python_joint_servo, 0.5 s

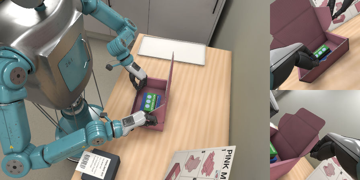R joints 16 40 -22 120 33 -24 8, 527 -151 148, 61 39 -69, 58 38 72, 0, tips 14 41 124, 21 50 125, 4 51 125. L joints 47 24 -64 128 15 -97 73, 413 32 90, 3 -17 -99, -100 5 -4, 0, tips 13 -45 123, 19 -52 125, 2 -49 125. Torso joints 303. Base. Camera 568 -503 848, -17 56 -81, 96 29 0
right.servo_j([0.275, 0.695, -0.389, 2.088, 0.578, -0.415, 0.141])
right.gripper.move(0.000)
right.move_thumb(0.014, 0.041, 0.124)
right.move_index(0.021, 0.050, 0.125)
right.move_middle(0.004, 0.051, 0.125)
left.servo_j([0.818, 0.421, -1.111, 2.241, 0.260, -1.699, 1.274])
left.gripper.move(0.000)
left.move_thumb(0.013, -0.045, 0.123)
left.move_index(0.019, -0.052, 0.125)
left.move_middle(0.002, -0.049, 0.125)
torso.move(0.303)
base.move(0.000, 0.000, 0.000)

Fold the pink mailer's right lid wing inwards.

right.servo_j([0.322, 0.424, -0.458, 2.082, 0.363, -0.577, 0.131])
right.move_thumb(0.015, 0.044, 0.123)
right.move_index(0.021, 0.049, 0.125)
right.move_middle(0.004, 0.050, 0.124)
left.servo_j([0.802, 0.426, -1.126, 2.225, 0.249, -1.685, 1.276])
left.move_thumb(0.016, -0.049, 0.122)
left.move_index(0.021, -0.048, 0.124)
left.move_middle(0.005, -0.046, 0.125)
torso.move(0.302)
